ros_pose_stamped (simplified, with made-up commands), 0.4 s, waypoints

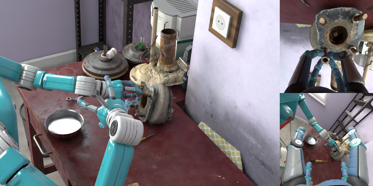R 372 -269 377, 16 94 -29, 96 -23 -19, 126, tips 0 -73 123, 72 0 123, 0 72 123, -72 0 123. L 635 -19 149, 92 -23 -32, -11 64 -76, 16, tips 0 12 122, 16 0 122, 0 -17 123, -14 0 123. Camera -99 -1242 1227, 41 68 -60, 87 -49 5
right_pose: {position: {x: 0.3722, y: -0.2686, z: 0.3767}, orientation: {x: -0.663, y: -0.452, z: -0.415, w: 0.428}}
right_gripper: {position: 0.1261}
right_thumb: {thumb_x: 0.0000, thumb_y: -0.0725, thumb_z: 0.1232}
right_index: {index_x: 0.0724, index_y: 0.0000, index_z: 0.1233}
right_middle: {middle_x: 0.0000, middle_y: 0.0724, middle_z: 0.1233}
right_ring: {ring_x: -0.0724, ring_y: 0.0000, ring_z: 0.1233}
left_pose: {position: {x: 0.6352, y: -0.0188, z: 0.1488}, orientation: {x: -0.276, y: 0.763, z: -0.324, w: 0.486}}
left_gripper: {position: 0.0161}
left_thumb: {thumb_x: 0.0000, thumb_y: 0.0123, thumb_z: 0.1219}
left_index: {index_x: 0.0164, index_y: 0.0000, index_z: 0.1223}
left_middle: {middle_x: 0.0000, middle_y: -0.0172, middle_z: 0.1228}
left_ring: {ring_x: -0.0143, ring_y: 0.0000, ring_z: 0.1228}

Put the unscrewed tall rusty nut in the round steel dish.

right_pose: {position: {x: 0.3716, y: -0.2686, z: 0.3770}, orientation: {x: -0.663, y: -0.453, z: -0.416, w: 0.427}}
left_pose: {position: {x: 0.6326, y: -0.0198, z: 0.1500}, orientation: {x: -0.577, y: 0.569, z: -0.503, w: 0.300}}
left_gripper: {position: 0.0010}
left_thumb: {thumb_x: 0.0000, thumb_y: 0.0077, thumb_z: 0.1196}
left_index: {index_x: 0.0053, index_y: -0.0020, index_z: 0.1173}
left_middle: {middle_x: 0.0000, middle_y: -0.0020, middle_z: 0.1157}
left_ring: {ring_x: -0.0024, ring_y: -0.0020, ring_z: 0.1179}
